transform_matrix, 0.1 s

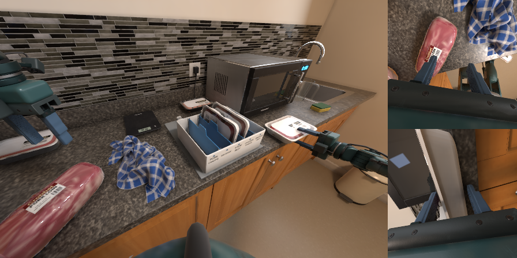R 604 -489 931, 85 49 -18, -15 -10 -98, 57. L 328 328 1136, 1 0 -100, 0 -100 0, 59. Base. Head 1 37. Camera 117 2 1324, 80 2 -60, 2 -100 0
right matrix: 0.497 -0.150 0.855 0.604 -0.868 -0.099 0.487 -0.489 0.012 -0.984 -0.179 0.931; gripper: 0.057
left matrix: 1.000 -0.003 0.009 0.328 -0.003 -1.000 -0.005 0.328 0.009 0.005 -1.000 1.136; gripper: 0.059
base: 0.000 0.000 0.000
head: 0.023 0.638

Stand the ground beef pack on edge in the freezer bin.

right matrix: 0.494 -0.140 0.858 0.605 -0.869 -0.093 0.486 -0.489 0.012 -0.986 -0.168 0.938; gripper: 0.027
left matrix: 1.000 -0.003 0.009 0.328 -0.003 -1.000 -0.005 0.328 0.009 0.004 -1.000 1.136
head: 0.022 0.636
